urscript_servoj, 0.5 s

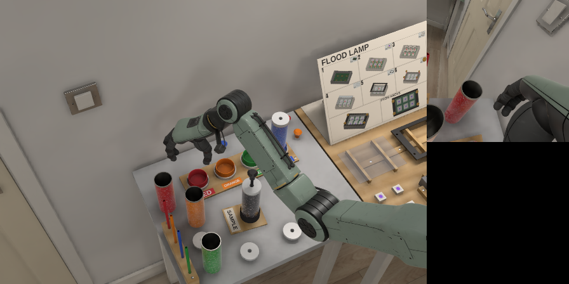R joints -29 39 83 19 -89 -28, 637 410 176, 0 0 -100, 46 89 0, 76, tips 19 9 148, 31 103 150, 9 103 150, -13 48 80. Torso joints 660. Camera -217 495 1339, 60 -11 -79, -21 -98 -2
servoj([-0.5139, 0.6720, 1.4464, 0.3364, -1.5548, -0.4853])
rq_move(88)
set_thumb([0.019, 0.009, 0.148])
set_index([0.031, 0.103, 0.150])
set_middle([0.009, 0.103, 0.150])
set_ring([-0.013, 0.048, 0.080])
set_torso([0.660])

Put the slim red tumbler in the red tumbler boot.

servoj([-0.6620, 0.7099, 1.3889, 0.2587, -1.4986, -0.3692])
set_index([0.031, 0.104, 0.150])
